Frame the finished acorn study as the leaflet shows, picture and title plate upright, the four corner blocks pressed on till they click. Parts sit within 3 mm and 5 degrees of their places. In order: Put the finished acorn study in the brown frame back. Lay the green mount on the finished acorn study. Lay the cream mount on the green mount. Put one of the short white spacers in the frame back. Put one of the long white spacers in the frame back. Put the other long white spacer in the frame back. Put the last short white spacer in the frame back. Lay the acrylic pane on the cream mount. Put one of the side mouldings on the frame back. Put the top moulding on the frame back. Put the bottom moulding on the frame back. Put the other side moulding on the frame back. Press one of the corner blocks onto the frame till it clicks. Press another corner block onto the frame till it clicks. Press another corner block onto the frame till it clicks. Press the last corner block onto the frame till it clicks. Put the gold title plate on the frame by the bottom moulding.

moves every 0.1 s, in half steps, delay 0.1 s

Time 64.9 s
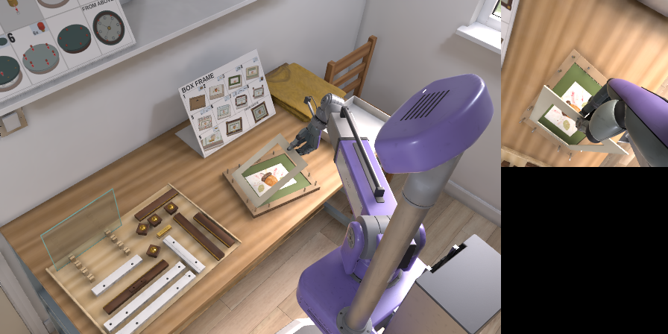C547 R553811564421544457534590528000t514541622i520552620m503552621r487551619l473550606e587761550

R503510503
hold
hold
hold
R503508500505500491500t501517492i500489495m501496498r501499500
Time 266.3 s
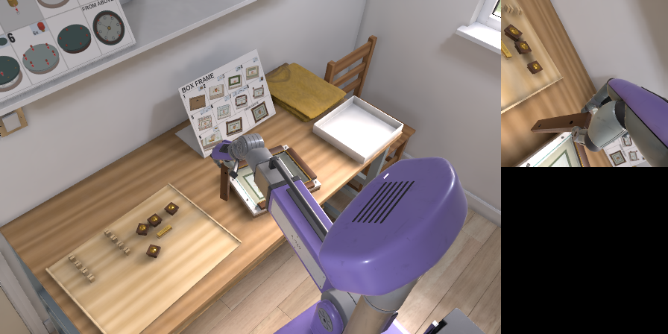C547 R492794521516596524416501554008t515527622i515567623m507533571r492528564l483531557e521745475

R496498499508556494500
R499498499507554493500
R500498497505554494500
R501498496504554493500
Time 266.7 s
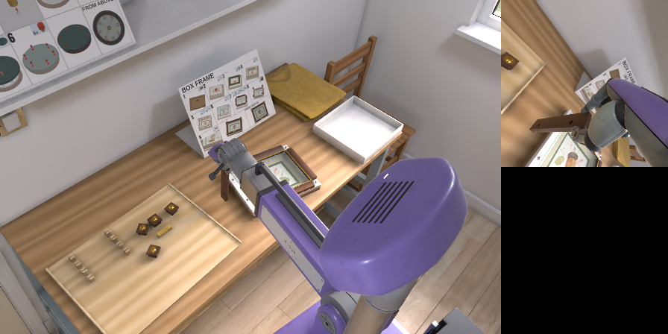C547 R491794521528594519441500581008t515527622i515567623m507533571r492528564l483531557e510746470

R502498494504556493500
R505498494502556491500
R507498493502556491500
R508498491501554490500
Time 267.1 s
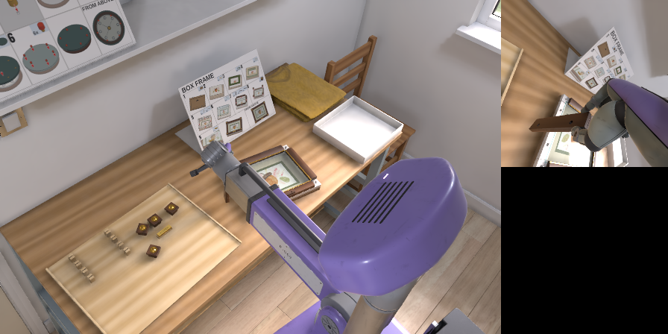C547 R492794520537593509476500597008t515527622i515567623m507533571r492528564l483531557e499746470

R511498491500554492500
R512498489500556492500
R513500488500556492500
R513500488497554492500
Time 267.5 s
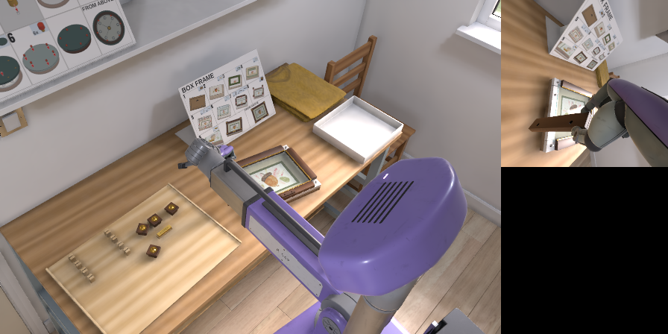C547 R494794518542591494514500599008t515527622i515567623m507533571r492528564l483531557e489747474

R516498488497554492500
R518498486495554493500
R518500486495552493500
R516504488495548493500
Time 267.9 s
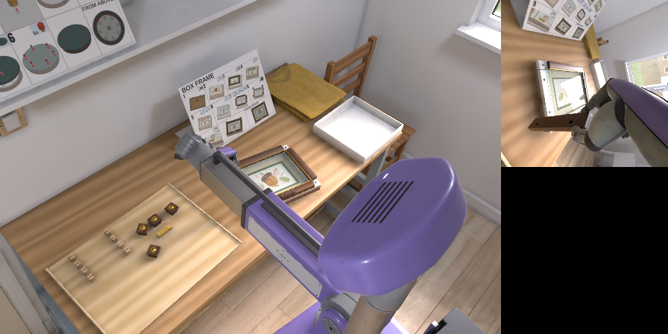C547 R496794514540589477549500587008t515527622i515567623m507533571r492528564l483531557e482748481

R512518492497534495500
R508530494497520497500
R504536496
R503532497
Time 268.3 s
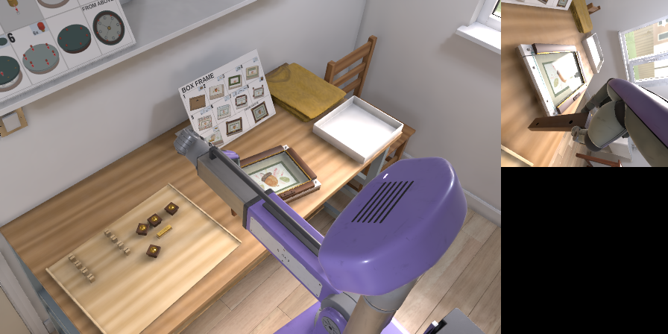C547 R498798512536587466569500572008t515527622i515567623m507533571r492528564l483531557e480752488

R503518500
R503504500
hold
hold
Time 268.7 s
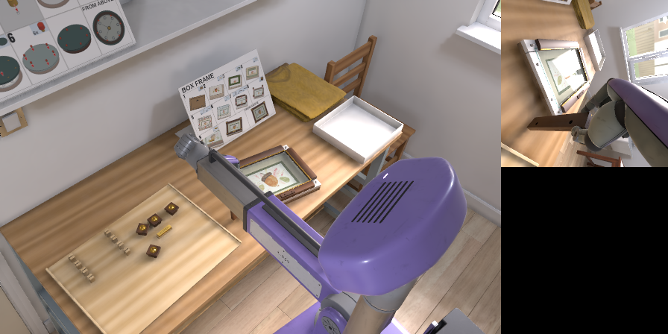C547 R498802512536587465570500572008t515527622i515567623m507533571r492528564l483531557e480756488

R501500499
R501504499
R503508500
R503510500
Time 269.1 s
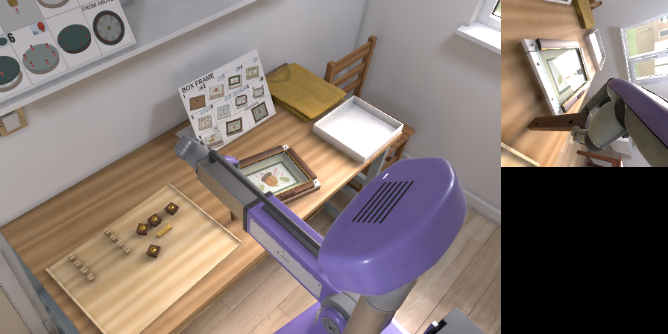C547 R498803512536587465570500572008t515527622i515567623m507533571r492528564l483531557e480756488

R503510500
R501510499
R501510499
R503496500
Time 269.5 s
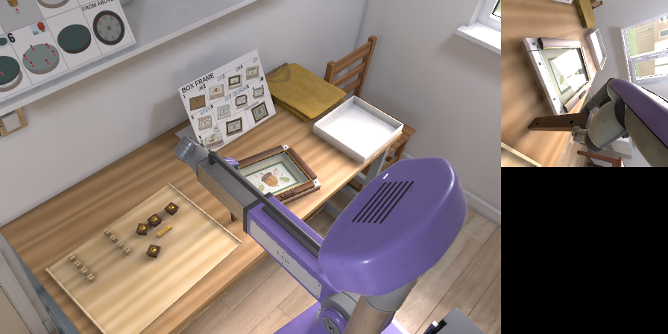C547 R498805512536587465570500572008t515527622i515567623m507533571r492528564l483531557e480758488

hold
R503492500
hold
hold
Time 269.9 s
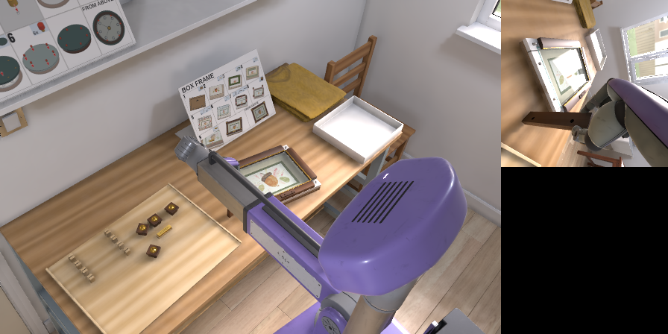C547 R498805512536587465570500572007t515528622i515567623m507533571r492528564l483531557e480758488

hold
R488498513
R473500527501500501500
R461504540503500503500
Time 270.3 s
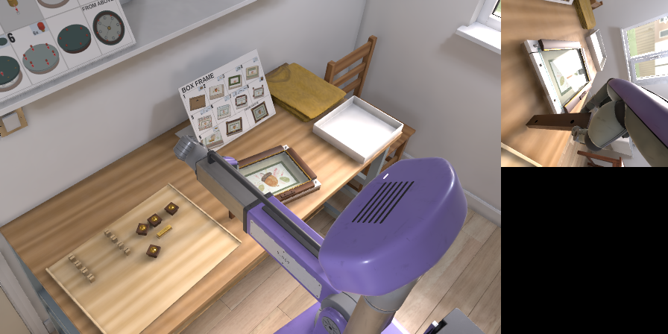C547 R497805514536587465570500572008t515527622i515567623m507533571r492528564l483531557e479758489

R455510548504500504500
R453516549506500505500
R453522547507500507500
R456532544509500511500
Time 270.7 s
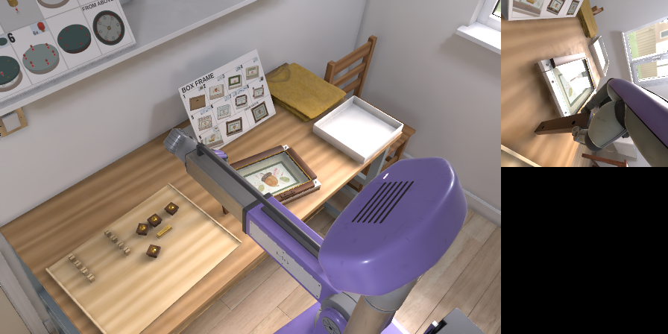C547 R487807523533589468570500572008t514527622i515567623m507533571r492528564l483531557e470759497

R459538543512500513500
R464544537514500515500
R467548535515500516500
R471554530517500517500
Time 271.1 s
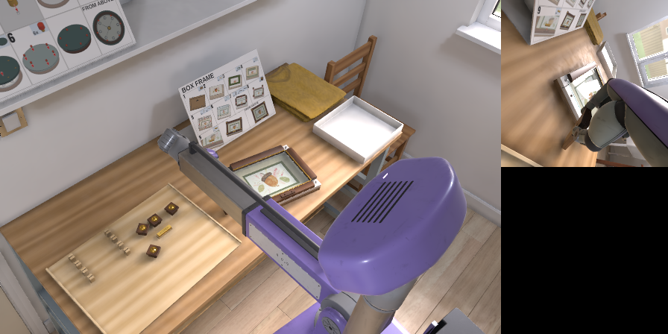C547 R478816532526593475570500571008t515527622i515567623m507533571r492528564l483531557e465764503

R476556527518500516500
R480562522519500517500
R484564518520500520500
R489568512521500521500
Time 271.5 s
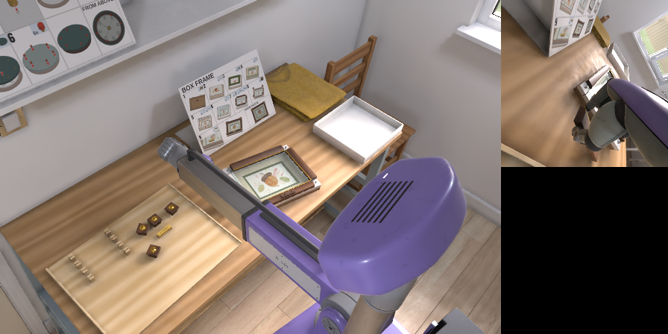C547 R472828538515598486570500571007t515527622i515567623m507533571r492528564l483531557e463773504

R496566507520500520500
R500556503517500517500
R501542501512500513500
R501522499
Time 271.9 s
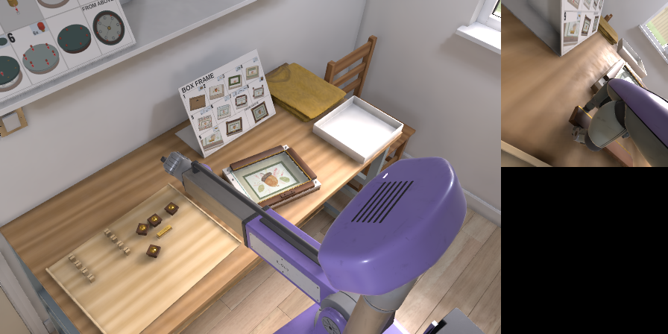C547 R470841540502600498570500571007t515528622i515567623m507533571r492528564l483531557e467784500

R501506499503500503500
hold
hold
R503498500
hold
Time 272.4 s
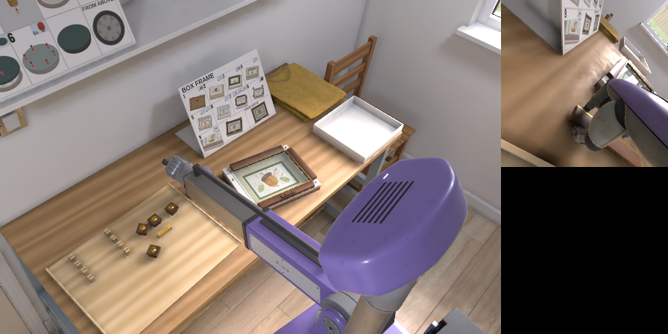C547 R470843540500600500570500571007t515528622i515568623m507533571r492528564l483531557e469787499

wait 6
Rt501508498i501491499m500500499
Rt500502500i500497500m500500499
Rt500499500i500501500m500500501
Rm500500501
Rt500499500i500501500
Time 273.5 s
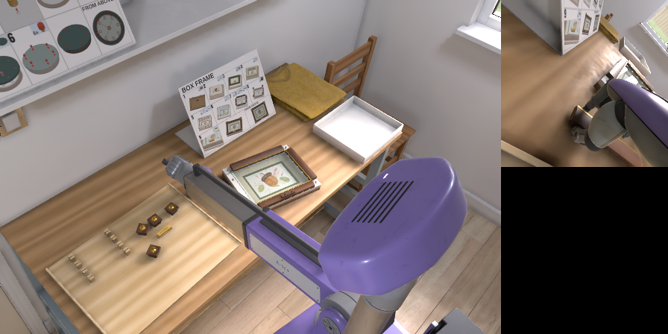C547 R470843540500600500570500571009t515526622i515569623m507533571r492528564l483531557e469787499

Rt500499500i500501500
Rt500496500i500503500m500500499
Rt500492500i500507500m500500505r500500503l500500502
Rt500490500i500507500m500501506r500501506l500500509
Rt500491500i500504500m500502511l500500506
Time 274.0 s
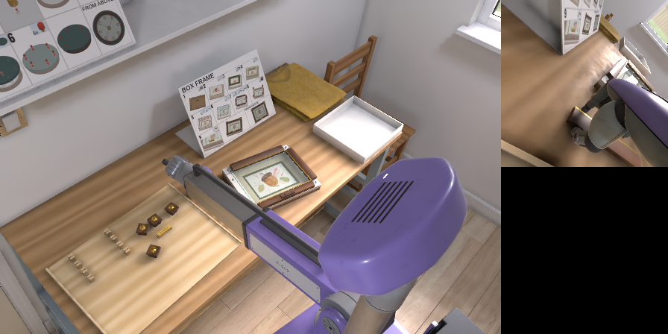C547 R470843540500600500570500571014t515524622i515572623m507533572r492528565l482531557e469787499

Rm500502506r500502509l500501509
Rm500502505
Rm500501503r499502506l500501506
Rm500501503l500501502
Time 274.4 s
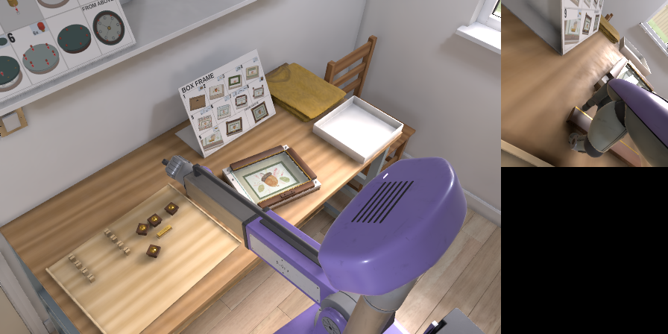C547 R470843540500600500570500571025t515516622i515576623m507535581r492530575l482531567e469787499

Rt500500499m499501503l500501502
Rt501501500l500501502
R501494499t500502500m500500502
R501486499t500503501m500500502
R501476499t500503500
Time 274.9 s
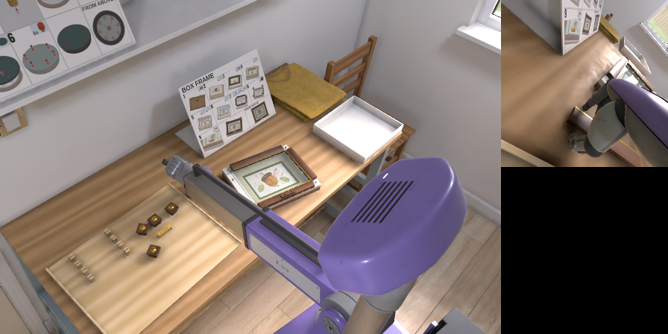C547 R470843540500600500570500571025t515516622i515576623m506536585r491531578l482532570e469786499

R503466500
R503460500
R504452498
R501448499
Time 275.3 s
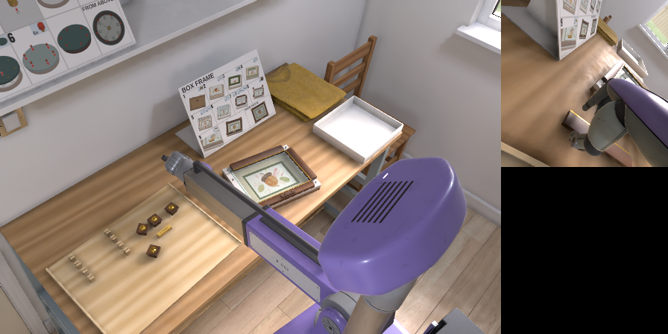C547 R470837540500600500570500571022t515519622i515576623m506536587r491532578l482532570e469781499

R501452499
R501462499
R503476500
hold
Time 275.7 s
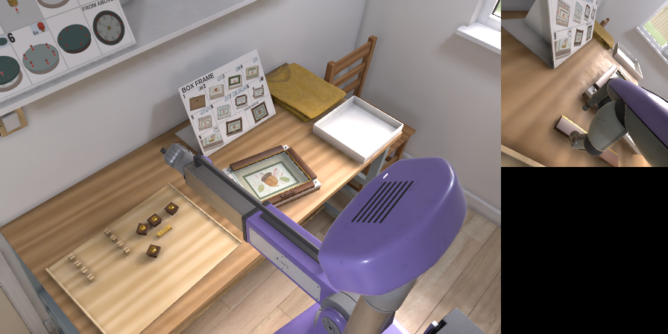C547 R470828540500600500570500571022t515519622i515576623m506536587r491532578l482532570e469773499

hold
R501496499t500501500i500498500
R501488499i500499500
R501480499
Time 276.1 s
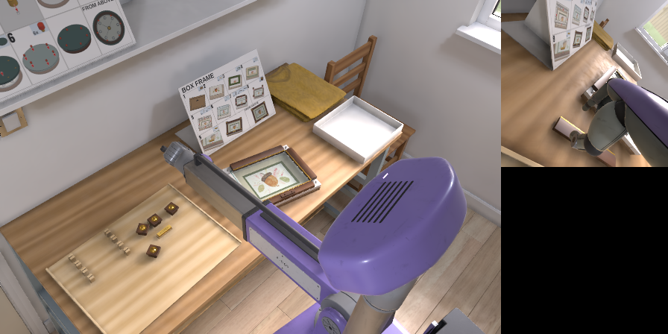C547 R469826540500600500570500571021t515519622i515575623m506536587r491532578l482532570e469772499

R503478500
R503480500
R503486500
hold
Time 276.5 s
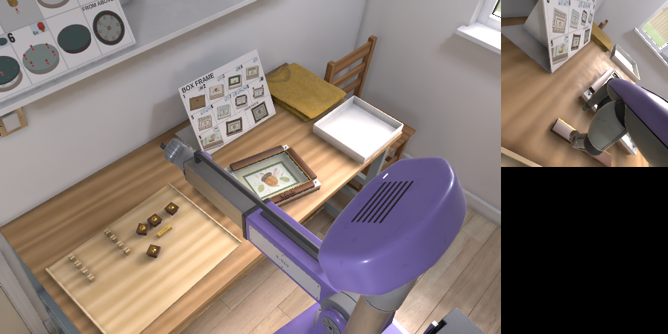C547 R470823540500600500570500571021t515520622i515575623m506536587r491532578l482532570e469769499

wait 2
Rt500499500i500501500m500501501
Rt499493502i501509500m499505509
Rt499483502i502518498m498525528
Rt500478501i505523497m499546535
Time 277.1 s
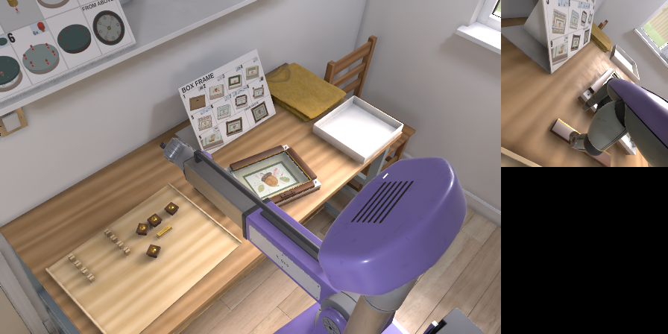C547 R470822540500600500570500571028t515516623i516580623m506539592r491532578l482532570e469769499

Rt500477498i505519496m499556525
Ri506512497m502541511
Rm502527500
Rm502513499
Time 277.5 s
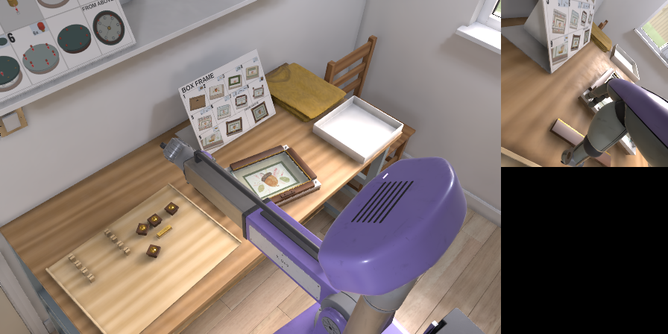C547 R470822540500600500570500571092t515492622i522602619m505596624r491532578l482532570e469769499

hold
R511496491t500505500i501497501m500495500
R524494479t500508500i501494502m500490500
R542498459500500503500t500511500i500491503m500488500
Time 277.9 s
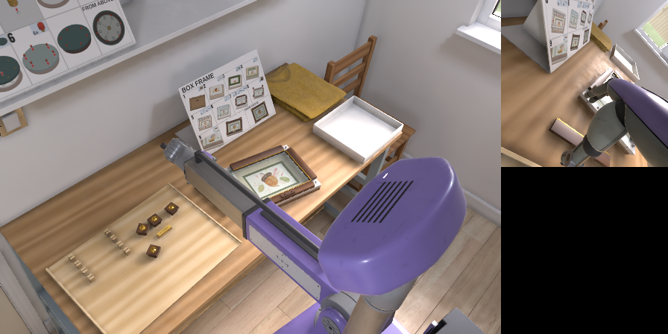C547 R471822539500600500570500571093t515493622i524602620m507602623r491532578l482532570e469769498

R559504443t500511500i500490502m500489500
R558520444499500501500t500511500i500490502m500489500
R538540464t500511500i500490501m500489500
R516552485t500510500i500490501m500489500
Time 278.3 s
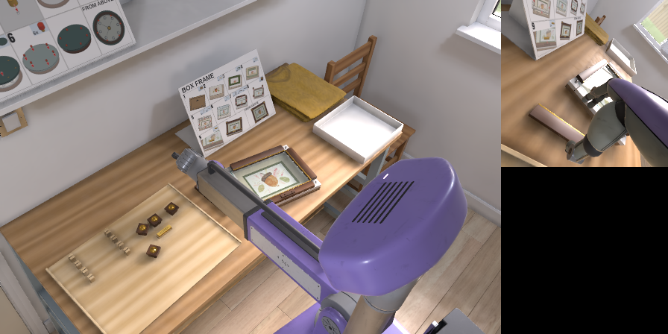C547 R481825529499600500570501571067t515506622i524590622m506587623r491532578l482532570e480770489

R507550495t500507500i500490500m500489500
R504534498t500505500i500489500m500495500
R501516499t500505500i500496500m500495500
R501502499499500501500t500506500i500496500
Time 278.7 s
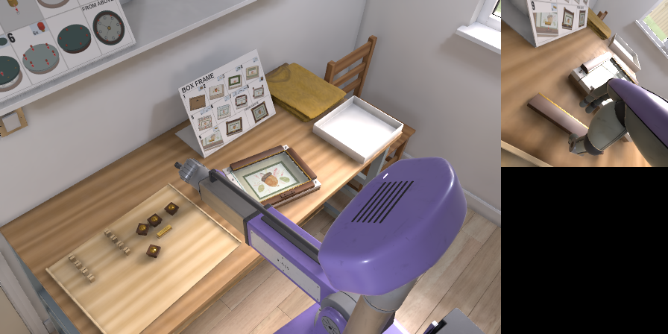C547 R482834528499600499570501571046t515515622i524577623m506576623r491532578l482532570e481778487

Rt500498500
Rt500502499i500494500m500495499r500499497l501500498
Rt500498500i500498500m500499500r500500499l501500501
Rt500503500m500501500
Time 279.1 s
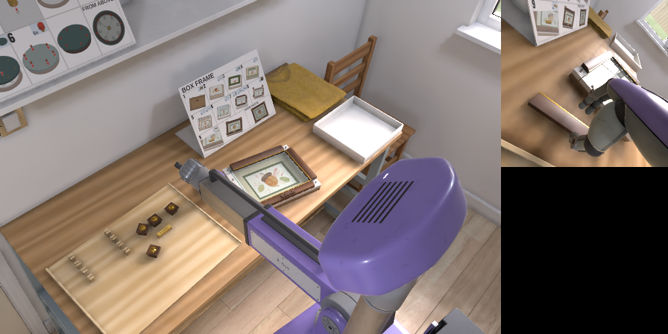C547 R482834528498600499570502571040t515518622i524573623m506572623r491531577l482532569e481778487

R503500500t500503500r500500501
R503510500t500504500i500498500m500499500r500500499l500500501
R501522501t500501500i499500500m500501500r500500499
R500530500t500501500i500501500m500501500r500500499
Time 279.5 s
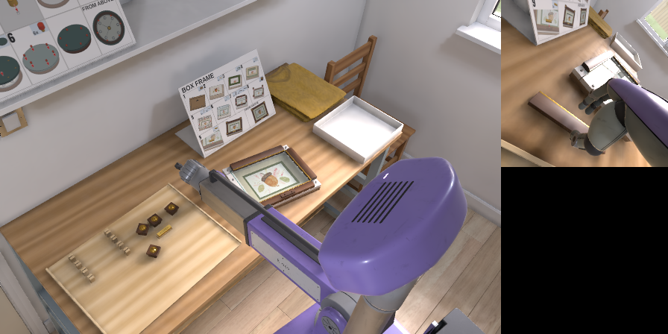C547 R482836528499600499570502571037t515521622i524573623m506573623r491532578l482532570e482779487

R501530499i500501500m500501500
R503524500
R503520500
R503512500
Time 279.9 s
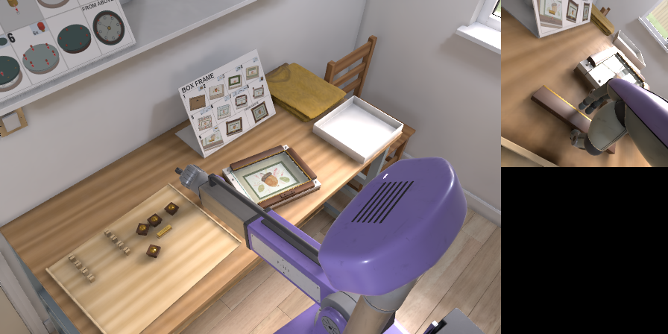C547 R482842528499600499570502571038t515521622i524574623m506574623r491532578l482532570e481784488

R501504499
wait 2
Rt500503500i500496500m500497500
Rt500505500i500495500m500496500
Ri500495500
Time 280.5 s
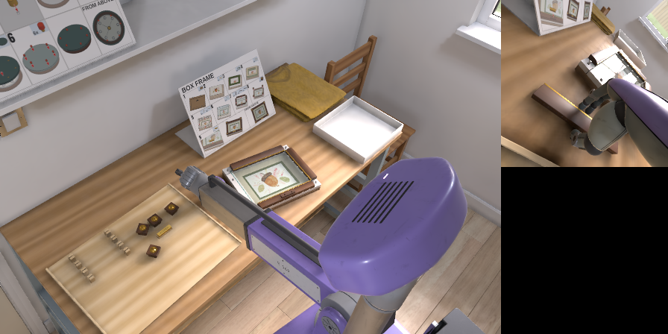C547 R482843528499600499570502571037t515522622i524573623m506574623r491532578l482532570e481786488

Rt500504500i500495500m500496500
Rt500504500i500494500m500496500
Rt500499500i500499500m500496500
Rm500496500
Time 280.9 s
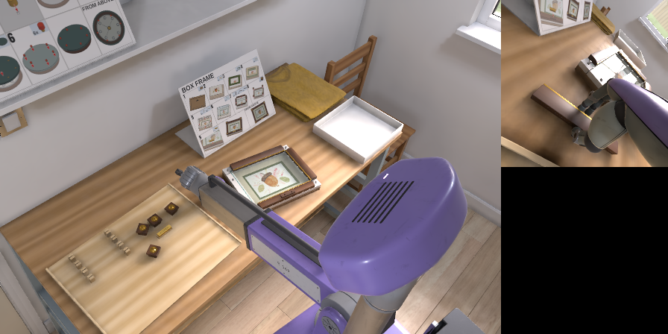C547 R482843528499600499570502571028t515526622i524568623m506569623r491532578l482532570e481786488

Rm500495500
Rt500504499i500495499m500500499
Rt501510498i499493499m500498499r500499498l501500499
Rt501514497i499492499m500496499r500499496l502499496
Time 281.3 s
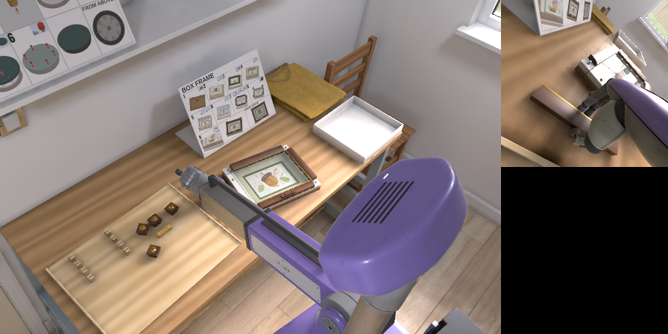C547 R482843528499600499570502571028t515524622i524567623m507567623r491532578l482532570e481786488

Ri499492499m499495499
R503490500r500499496l502500496
R503476500i499491498r500499496l502500496
R503460500m500495498r500499496l501500496
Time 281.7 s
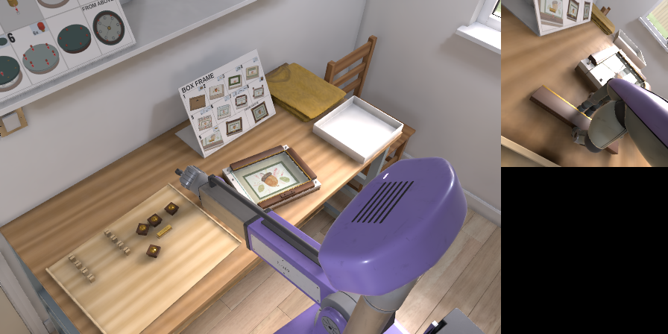C547 R482842528499600499570502571026t515526622i524566623m506567623r491530574l483531565e481785488

R501450499r500499496l501499496
R503446500501502499500t502513496r500499496l500499496
R507448501r500499496
R520460505500506500500r500499496l500500498
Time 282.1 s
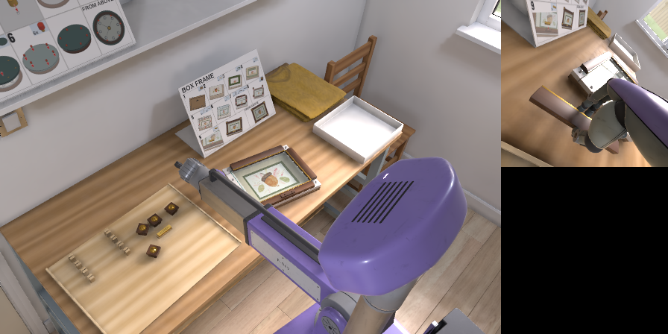C547 R482832528499600499570501571026t515526622i524566623m506567622r491529570l483530560e481778487

R540474509499510501500r500500496l501501498
R555488514500514500500r500500496
R560494514500516500500
R557498514500518500500r500500496
